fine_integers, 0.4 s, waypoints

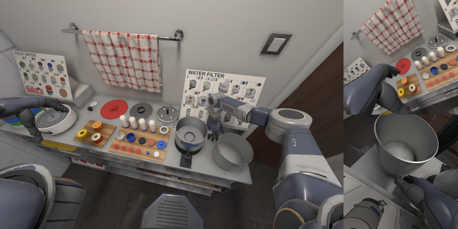R 564 -238 852, 40 -21 -89, -90 6 -42, 23, tips 69 88 86, 31 121 115, 5 131 121, -20 123 116, -44 103 100. L 309 434 1179, 0 0 -100, -100 0 0, 96, tips 15 12 123, 21 -106 124, 4 -106 125, -13 -107 122, -28 -104 102. Base. Head 5 50. Camera 110 8 1505, 64 6 -77, 9 -100 0
56419,-23757,85225,-19405,21623,-6495,2307,6859,8789,8633,3070,12130,11477,515,13063,12077,-1997,12262,11560,-4359,10336,10038,30936,43376,117941,22194,-22188,-4,9600,1502,1201,12308,2111,-10567,12423,399,-10621,12530,-1255,-10690,12155,-2815,-10437,10222,0,0,0,881,8732

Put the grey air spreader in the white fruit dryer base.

57111,-24008,87268,-18406,20265,-7801,2314,6893,8791,8649,3094,12126,11476,527,13130,12060,-2002,12276,11552,-4359,10339,10034,30928,43357,117951,22201,-22195,5,9600,1501,1201,12308,2111,-10567,12423,399,-10621,12530,-1255,-10690,12155,-2815,-10437,10222,0,-4,-1,901,8703
